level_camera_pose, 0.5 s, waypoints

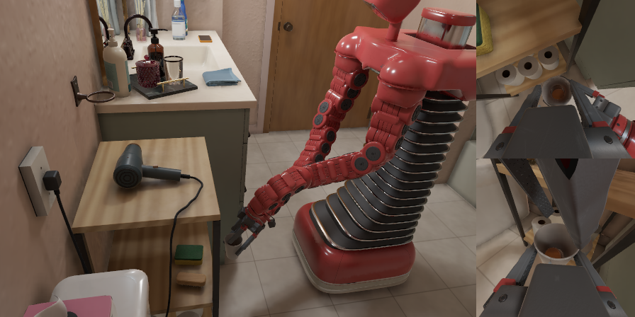R 19 1010 944, -66 50 -56, -65 0 76, 66. L 20 942 947, -49 87 8, 17 0 99, 59. Camera 1370, 2 53 85, 100 -4 0
R505752486434550444435500576066 L505736487451587508517500599059

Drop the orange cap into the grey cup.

R505752486434550444435500576061 L509731465453586518535500594059
